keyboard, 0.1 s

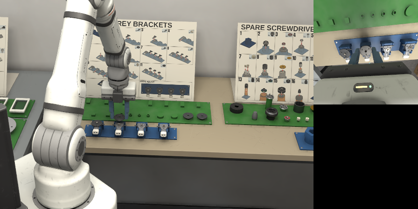R -106 961 1497, 0 100 3, 100 0 -4, 37. Base. Camera 1024, 1 52 85, 100 -2 0

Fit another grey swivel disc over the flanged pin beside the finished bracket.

> f3 s4 x4
